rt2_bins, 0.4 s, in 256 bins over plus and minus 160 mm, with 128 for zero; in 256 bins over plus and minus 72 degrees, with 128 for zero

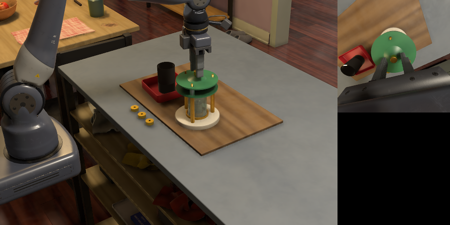R 535 -133 175, 0 0 -100, -24 -97 0, 36. Base. Camera -214 -1224 842, 44 73 -52, 85 -53 -4

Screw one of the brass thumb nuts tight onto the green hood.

0 108 154 153 127 128 135 172 128 128 128
